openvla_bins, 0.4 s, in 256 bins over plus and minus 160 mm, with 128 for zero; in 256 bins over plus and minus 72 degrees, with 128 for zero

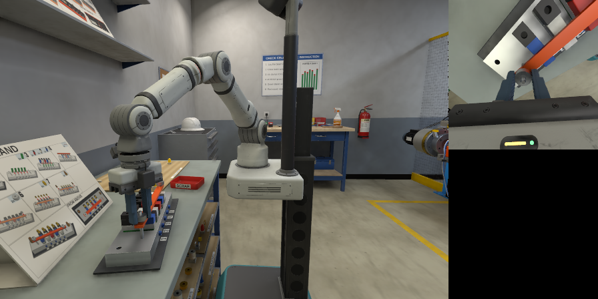R -199 156 559, 2 98 18, 57 -16 81, 27. Base. Camera 347, -2 -98 -18

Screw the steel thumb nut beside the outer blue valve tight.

128 128 128 129 183 138 34 128 128 128
